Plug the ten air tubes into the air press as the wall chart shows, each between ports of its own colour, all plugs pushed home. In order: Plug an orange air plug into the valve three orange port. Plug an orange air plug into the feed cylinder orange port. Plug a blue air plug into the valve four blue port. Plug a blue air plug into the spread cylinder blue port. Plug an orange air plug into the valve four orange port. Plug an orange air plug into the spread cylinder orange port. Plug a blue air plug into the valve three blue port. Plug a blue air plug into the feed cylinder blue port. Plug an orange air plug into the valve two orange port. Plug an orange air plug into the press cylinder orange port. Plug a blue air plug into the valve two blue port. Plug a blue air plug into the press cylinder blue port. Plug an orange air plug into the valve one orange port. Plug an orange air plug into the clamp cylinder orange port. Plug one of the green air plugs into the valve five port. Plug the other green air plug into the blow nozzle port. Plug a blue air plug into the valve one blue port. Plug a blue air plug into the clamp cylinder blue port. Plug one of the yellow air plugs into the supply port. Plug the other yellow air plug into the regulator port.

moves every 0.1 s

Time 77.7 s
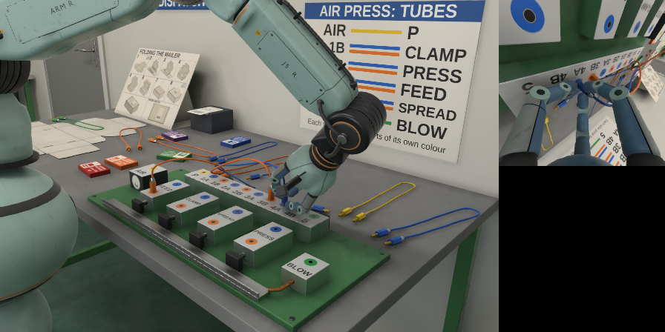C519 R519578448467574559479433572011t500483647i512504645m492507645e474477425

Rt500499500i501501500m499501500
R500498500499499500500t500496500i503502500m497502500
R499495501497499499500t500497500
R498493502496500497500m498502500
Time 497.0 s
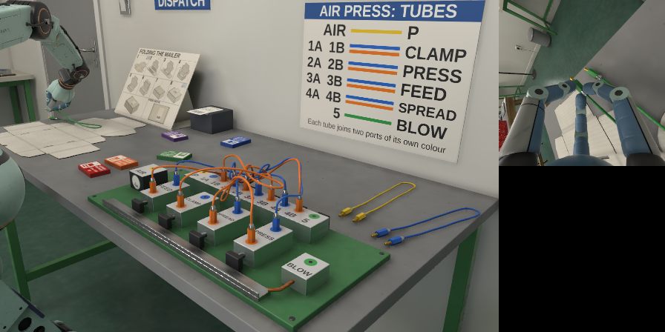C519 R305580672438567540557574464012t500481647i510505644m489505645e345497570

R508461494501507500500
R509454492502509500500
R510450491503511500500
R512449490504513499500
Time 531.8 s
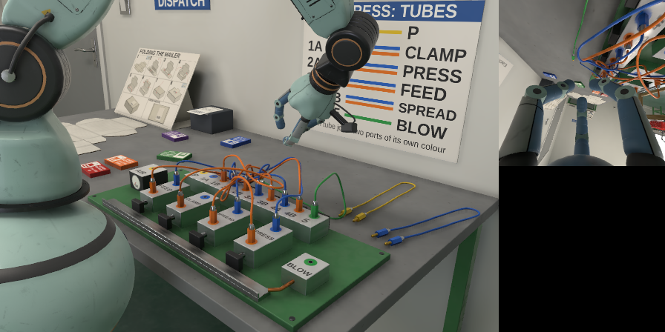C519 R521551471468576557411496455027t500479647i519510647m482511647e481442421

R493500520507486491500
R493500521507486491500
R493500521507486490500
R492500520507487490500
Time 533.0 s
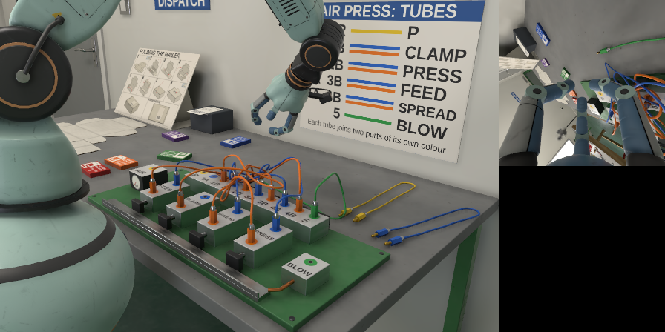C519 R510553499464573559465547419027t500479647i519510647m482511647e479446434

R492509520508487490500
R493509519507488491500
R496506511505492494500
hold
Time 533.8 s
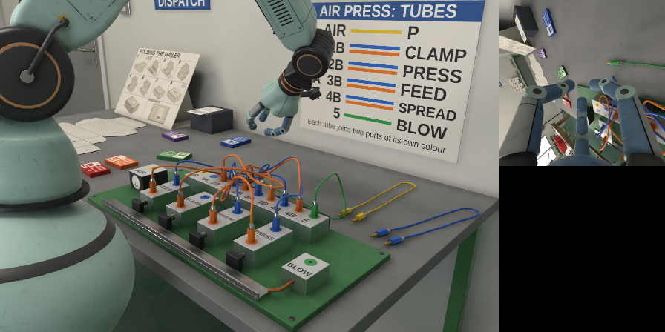C519 R508556506463571559486559420027t500479647i519510647m482511647e479449438

R501480499502496497500
R505484498504492495500
R510494497505489494500
R509512498506488493500
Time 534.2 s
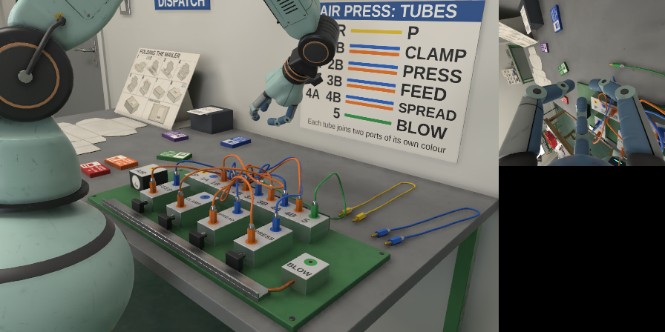C519 R510550505461571559499563423027t500479647i519510647m482511647e479447436

R505526499507487492500
R502532499507487492500
R501532499506487492500
R500532500506488492500
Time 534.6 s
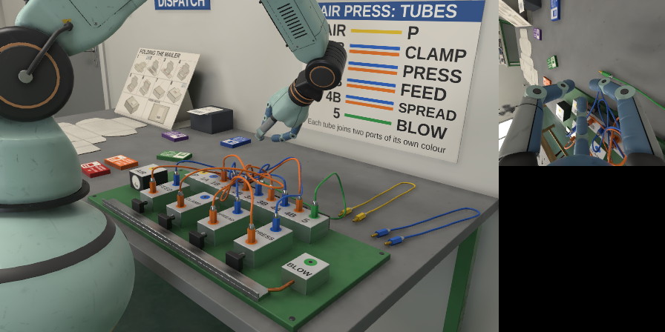C519 R511563505458570557522569431027t500479647i519510647m482511647e485456440

R500534500507488492500
R500535500507488493500
R501535500506490494500
R500531500504494496500
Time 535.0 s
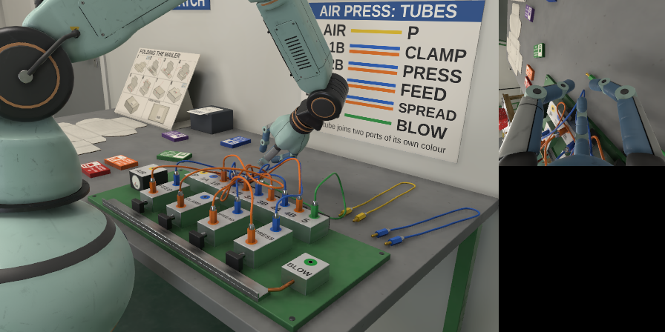C519 R511578505455569557541572444027t500479647i519510647m482511647e492467443

R500524500
R500513500
hold
hold
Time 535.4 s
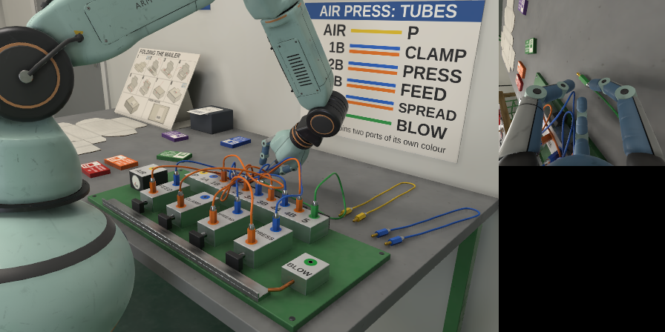C519 R511585505455569557543572446027t500479647i519510647m482511647e494472444

R495505505500499500500
R491510510
R492513510501499501500
R496512506
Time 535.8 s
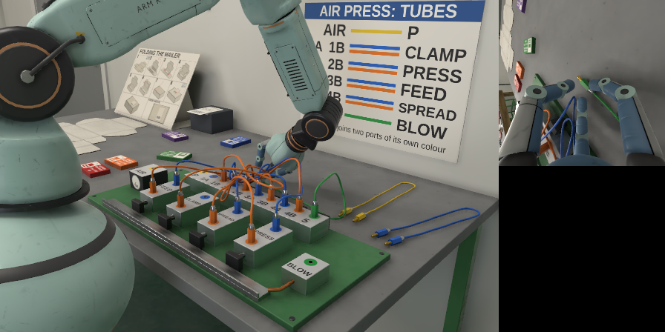C519 R508588508454569557543573447027t500479647i519510647m482511647e494475447

R498511503
R498510502
R498509502
R499508501i500502500
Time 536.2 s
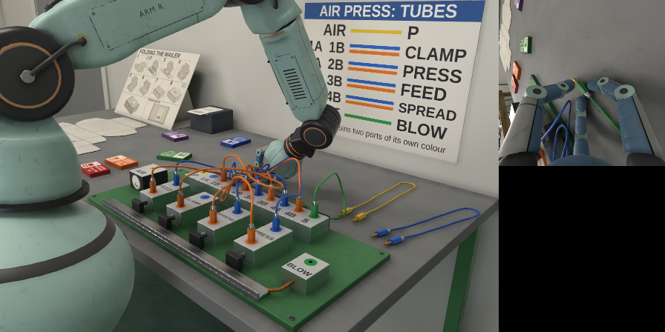C519 R508592509454568557543573447024t500479647i518507646m482507646e495478448

Ri500504501m499504501
R498506502i501506501
R498505502m498507502
Ri502508502
Rt500504500i491500501m509500501
Ri486498496m514498496
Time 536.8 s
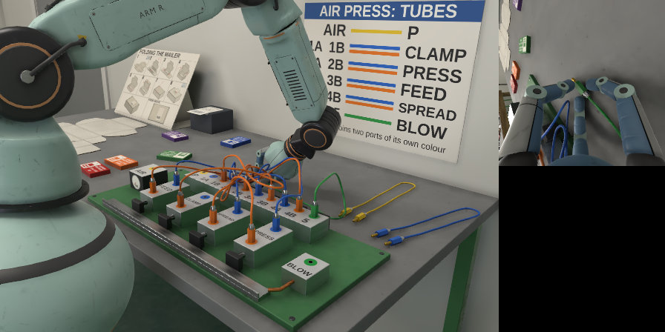C519 R508593509454568557543573447022t500479647i518505645m482505645e495479448

hold
Ri493501497m507501497
Ri496504500m505504500
Ri497505500m504504500
Ri498505501m503505501
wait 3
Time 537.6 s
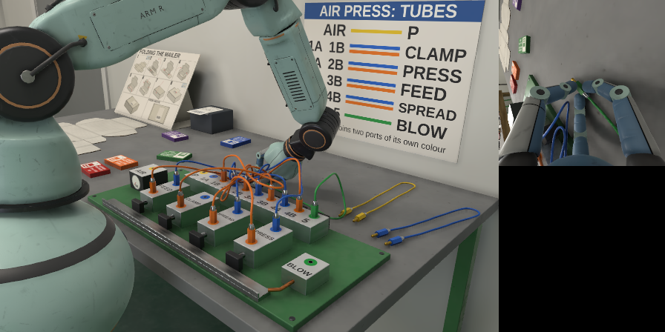C519 R508593509454568557543573447012t500483647i512502644m488502644e495479448

R499496500
R499489500
R500482501i494500498m505500498
R500479500i491497497m509497497
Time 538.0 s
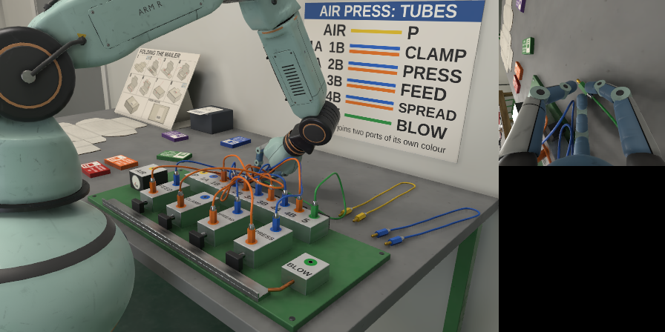C519 R508589509454568557543573447012t500483647i511507645m490507645e493475448

R500486499i494499498m506498498
R500495500i497500499
hold
hold
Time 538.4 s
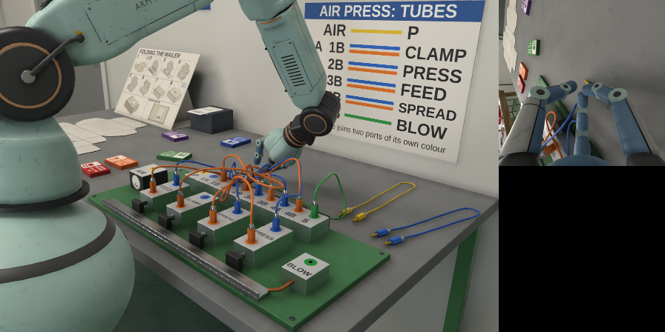C519 R507585509454568557543573447007t500483647i507505644m494505644e492473447

R500500500t500496500i511505503m488506503
R500499500
Rm489505502
R500499499
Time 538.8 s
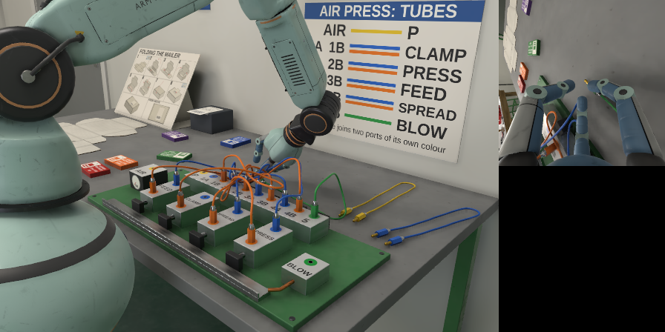C519 R507585509454568557543573447024t500479647i517510646m483510647e492472447

R501499499i502501500
R501498499
R502498498
R502497498
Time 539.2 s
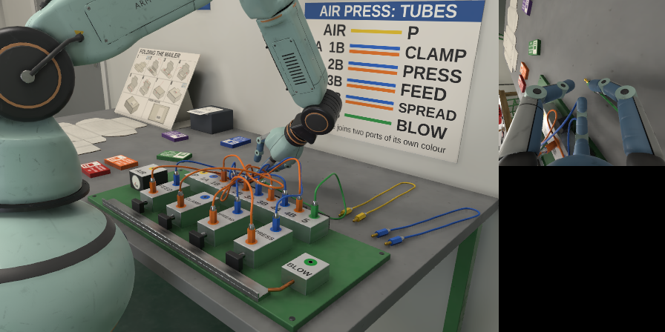C519 R508584508454568557543573447026t500479647i518510646m482511646e492472446

R502496498
R502496497
R502497498
hold
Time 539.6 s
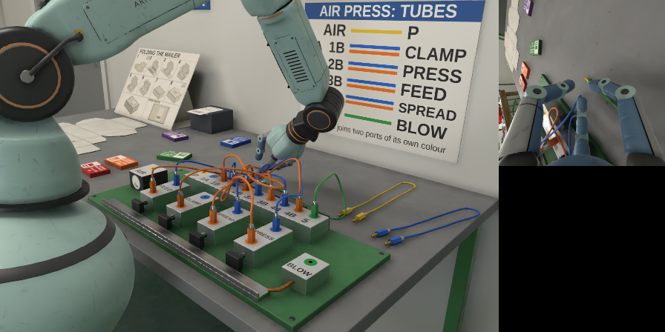C519 R509582508454568557543573447026t500479647i518510646m482511646e492471446

R500500500
hold
R500502500t500501500
R501509500500498500500t500504498i495497498m505497498
R502516500500497500500t500501500i500501500m500499500
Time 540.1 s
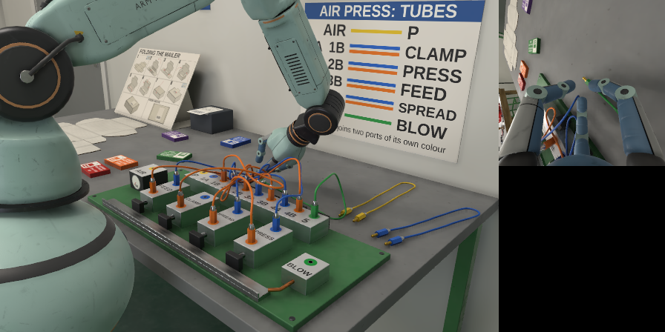C519 R509585508453568556544573448022t500481646i517509646m483510646e493473446

R502518500500497500500t500504498i495498498m505497498
R501516501500498500500t500506498i493496497m507496497
R499513501500499500500t500499501i501500501m499501501
R498510501
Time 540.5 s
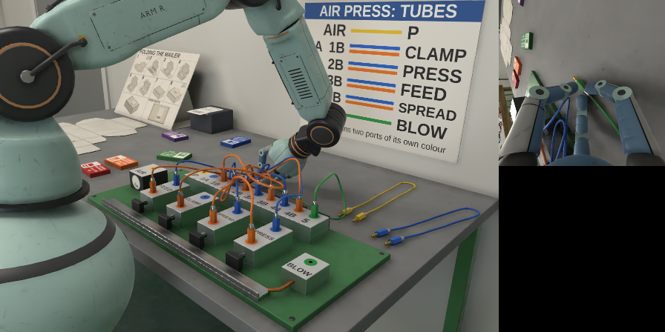C519 R509592508451568555545573449016t500483645i513508645m487508645e495479447

R499508501
R499507501
Ri504504502
R498505502i504506503m497506503
Ri505507503m496507503
Ri505508504m496508504
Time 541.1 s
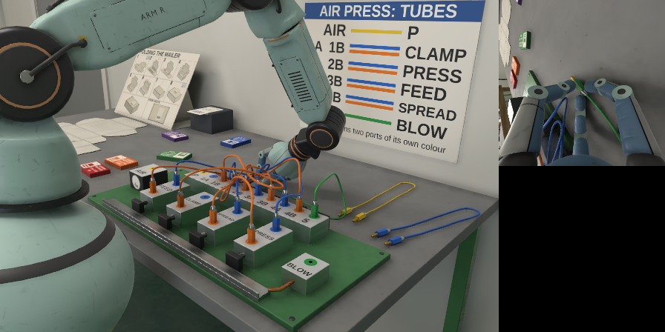C519 R509593508451568555545573449018t500480647i514505644m485505645e496480448

Ri506509504m495509504
R497502503i506510504m495510504
R496500503i507511504m494511504
R497504502i508510504
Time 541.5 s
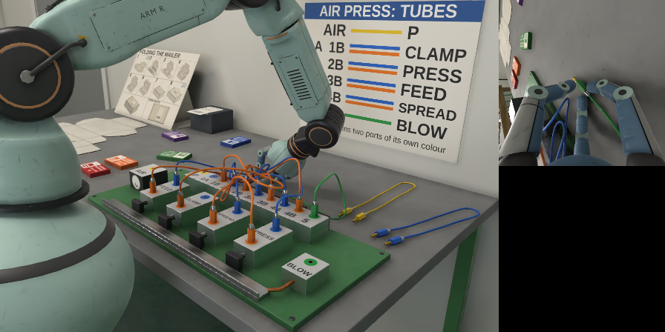C519 R509592508452568555546573449020t500480647i515509646m486509646e495479448

R498508502i508509504m493508503
Rm492508503
Ri509510504m492510504
R497507502m492510504
Ri510511505m491511504
Rt500499500i495498501m506498501
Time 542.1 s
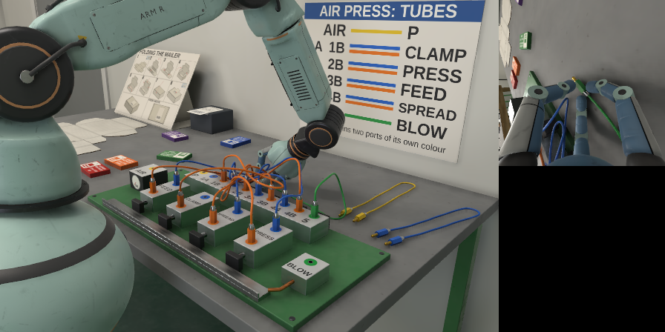C519 R509592508452568555546573449019t500480647i514508645m485508645e495480448

Ri487493494m513494494
Rm513494494
Ri491498496m508498496
Ri493501498
Ri493501498
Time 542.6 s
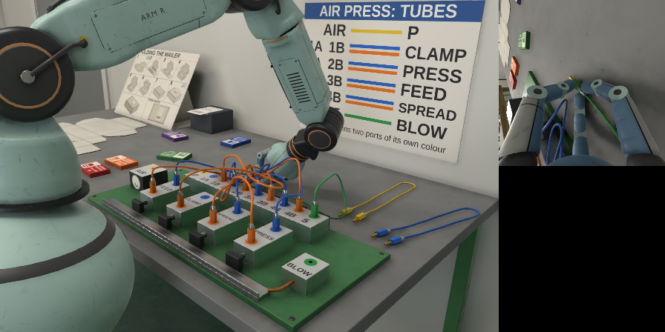C519 R509594509451568555545573449012t500479647i511501644m489502644e495481448

Ri492500498m507500498
hold
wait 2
R499496500
R499489500
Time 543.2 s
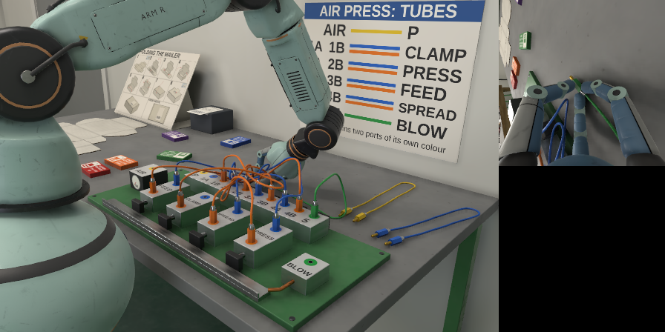C519 R508592509451568555545573449012t500479647i510502645m489502645e495480448

R499481500
R500478500i491497496m509498496
R500486500i490496495m510496495
R500496500i489496495m511496495
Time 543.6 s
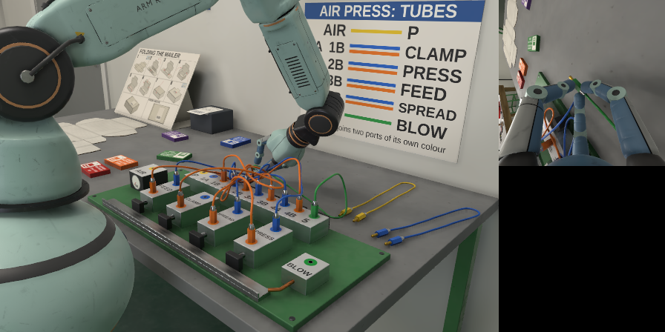C519 R508585508451568555545573449012t500479647i510501645m489501644e493474447

Rm511496495
Ri489497495
hold
hold
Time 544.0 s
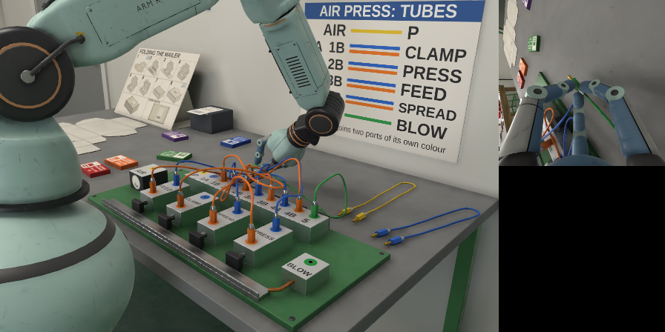C519 R508585509451568555545573449012t500479647i510499645m489499644e493474447

hold
hold
R500488500499502501500
R500475500497504503500
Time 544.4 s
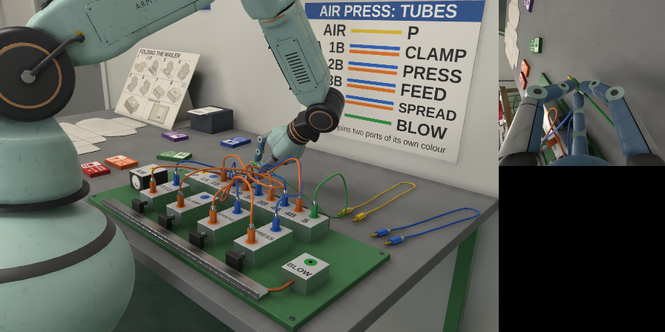C519 R509581509452568555543573447012t500479647i510499645m489499644e493472446

R500467500494508506500
R500465500492511508500
R500465500491512509500
R500467498491513510500
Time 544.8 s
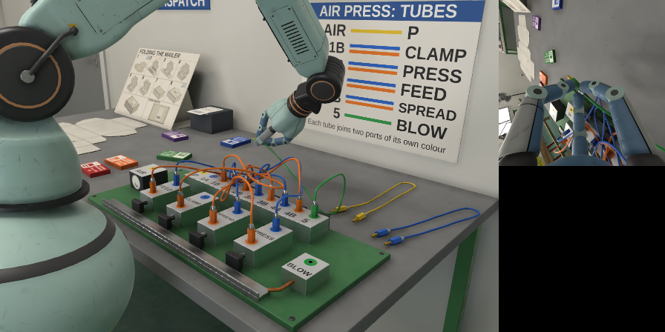C519 R508566508453569555524570433012t500479647i510499645m489499644e488462443

R500471493492513510500
R500473488492513510500
R501476483491513510500
R501481480491513510500
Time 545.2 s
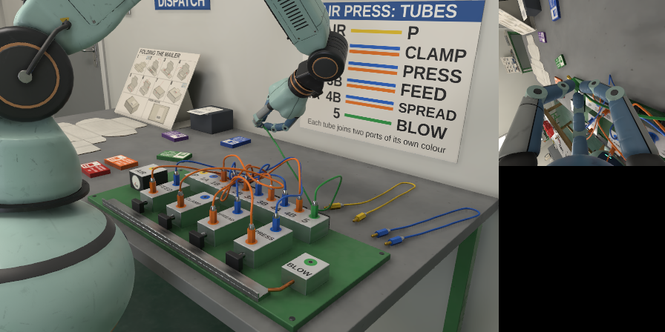C519 R509555502454569556499563422012t500479647i510499645m489499644e483453438

R501484477491513510500
R501486476492513509500
R501489476492513509500
R501491476491513510500
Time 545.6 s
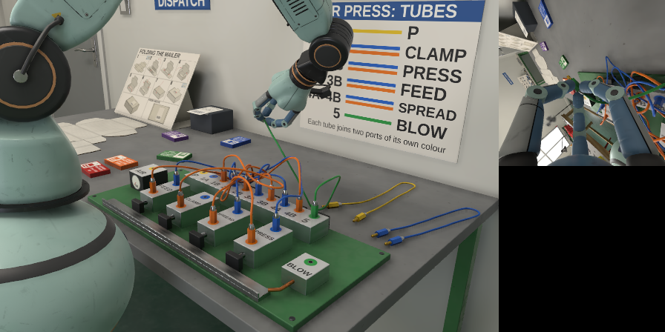C519 R509549492456569557473550418012t500479647i510499645m489499644e480446432

R501492475491513511500
R501493475492512510500
R501494475492512510500
R501495475492513510500
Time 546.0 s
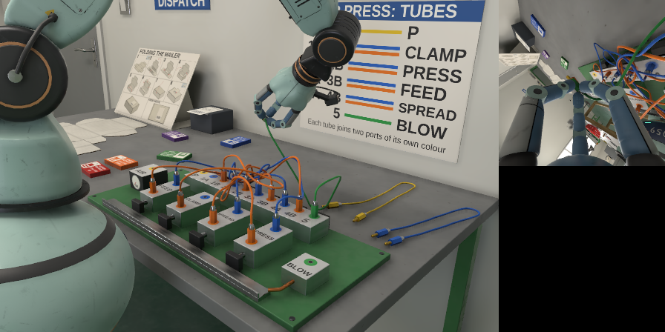C519 R509546480456569557450534420012t500479647i510499645m489499644e479442426

R501495476491513510500
R501495476491513510500
R502496476492513510500
R501497476492513510500
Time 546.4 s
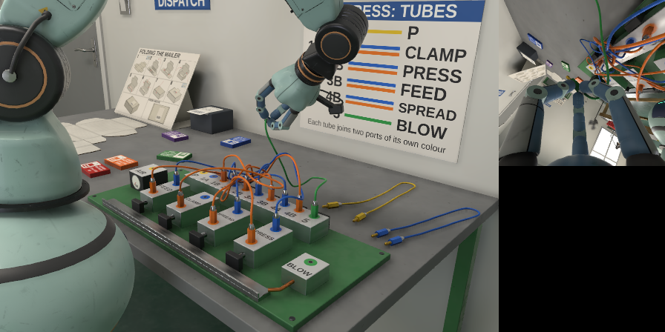C519 R510544470457570558431516430012t500479647i510498645m489499644e478439421

R501497476492513510500
R502497475492513510500
R502497476492513510500
R502498476492513510500
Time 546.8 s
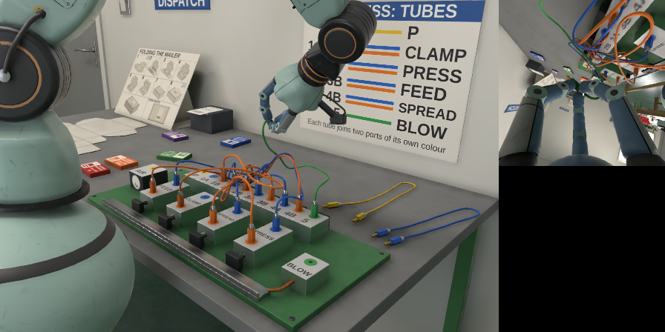C519 R511543459459570558416497445012t500479647i510498645m489499644e477437416

R503498476492513510500
R503499476492513510500
R503499476492513510500
R503500475492513511500
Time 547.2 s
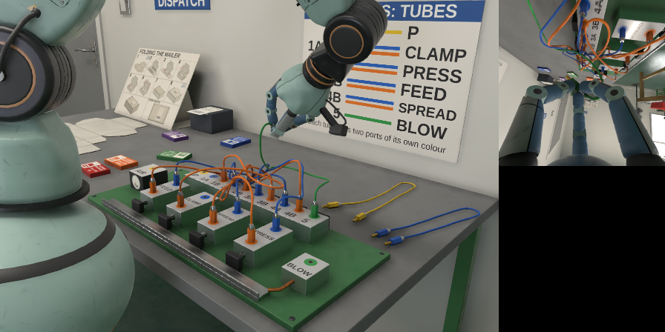C519 R512543448460570559409478465012t500479647i510498645m489499644e477436411

R504500475493513511500
R504500475493513510500
R504501476492513510500
R505502476492513510500
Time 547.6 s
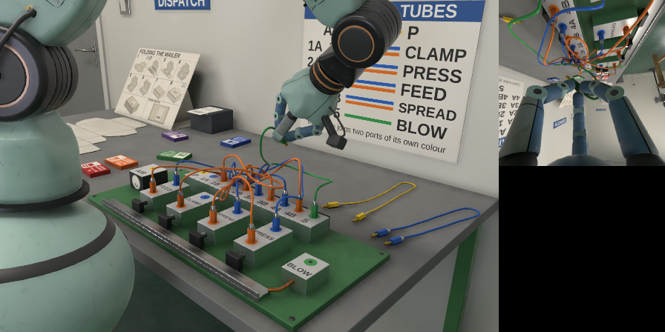C519 R514543437461571559409460488012t500479647i510499645m489499644e478437406

R506503475493513510500
R506503475493513510500
R506504474493513511500
R506504475493513511500
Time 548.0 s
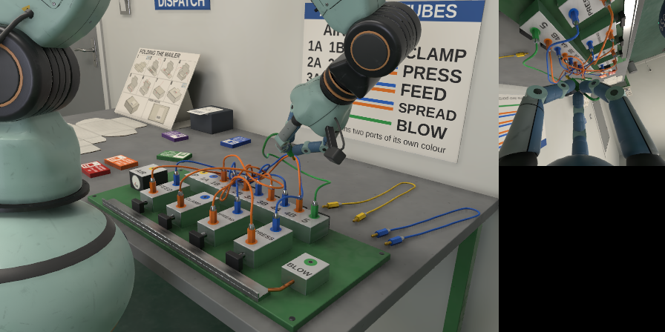C519 R517545425462570560417446511012t500479647i510499645m489499644e481438400

R508505474493513510500
R508507474493513510500
R508509474493513511500
R508510474493513511500
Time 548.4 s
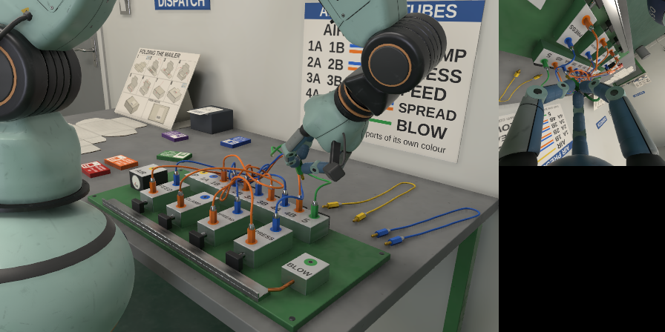C519 R520548414463570561431435533012t500479647i510499645m489499644e485442394

R508512474493514510500
R507515474493513510500
R507520476493513510500
R507524479493513510500
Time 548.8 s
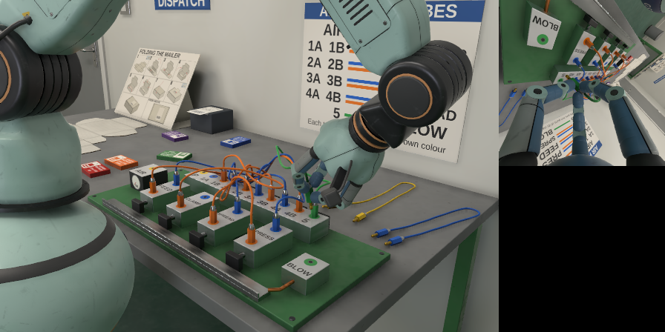C519 R524556402464571561451430552011t500479647i510499645m489499644e490447387

R506529484494512509500
R503532489495510507500
R501530495497505504500
R500525499
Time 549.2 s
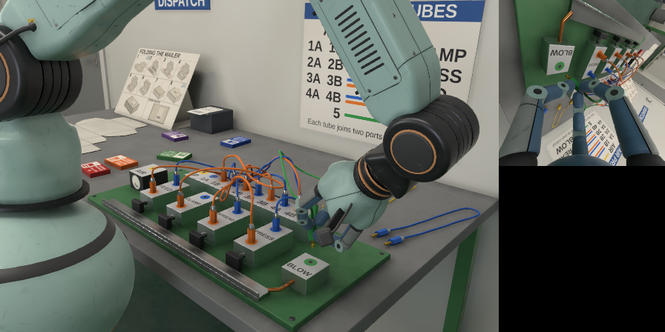C519 R525569398465571561464429561011t500479647i510499645m490499644e497456382

R500514500
hold
hold
hold
hold
